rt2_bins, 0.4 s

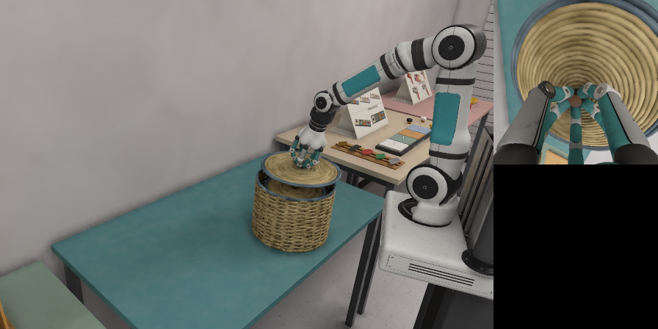R 460 -189 1040, 24 -12 -96, -45 86 -22, 16, tips 0 -18 146, 16 -5 146, 9 13 145, -8 12 146, -16 -5 146. Base. Camera 251 1093 1621, 28 -86 -43, -94 -34 7

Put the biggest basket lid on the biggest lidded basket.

0 133 143 127 127 128 136 252 128 128 128 128 128 127 128 128 128 128 128 128 128 128 128 128 128 128
